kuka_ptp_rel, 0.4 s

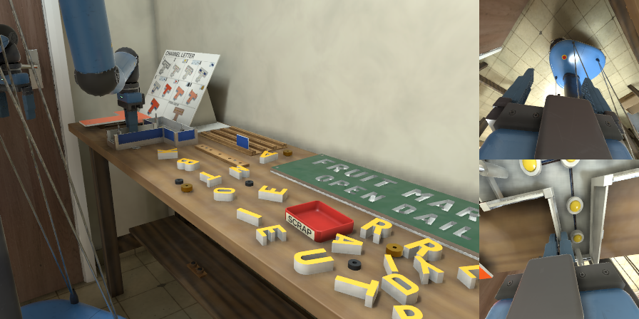R joints -27 8 91 0 -99 57, 439 -29 36, 0 0 -100, -49 -87 0, 9. L joints 6 -33 139 0 -106 0, 229 231 106, 0 0 -100, 10 -100 0, 94. Torso joints 743. Base. Camera -595 -892 360, 86 40 -32, 41 -91 -1

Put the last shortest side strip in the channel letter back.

R: PTP_REL {A1 0.01, A2 0.12, A3 1.18, A4 0.01, A5 -1.31, A6 -0.01}
R: GRIP(9.6)
L: PTP_REL {A1 0.00, A2 0.04, A3 -0.05, A4 0.00, A5 -0.01, A6 0.00}
